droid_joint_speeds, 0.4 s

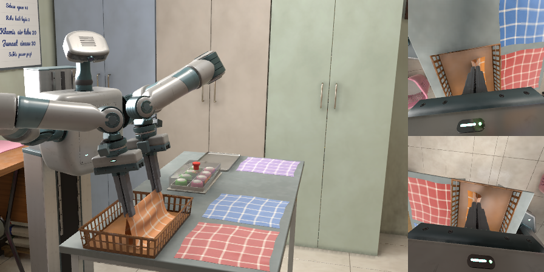R joints 121 56 -116 122 -83 72 -48, 548 -285 98, 19 8 -98, -92 -33 -20, 2. L joints 117 1 -104 110 -79 75 34, 478 -89 100, 20 6 -98, 92 33 21, 2. Torso joints 557. Base. Camera 1389 -1148 569, -56 80 -21, 82 57 2

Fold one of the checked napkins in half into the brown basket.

[-0.02, 0.14, -0.03, 0.20, -0.18, -0.06, 0.10, 0.97, 0.04, -0.12, -0.06, 0.10, -0.08, -0.06, 0.22, 0.97, -0.001, 0.000, 0.000, 0.000]
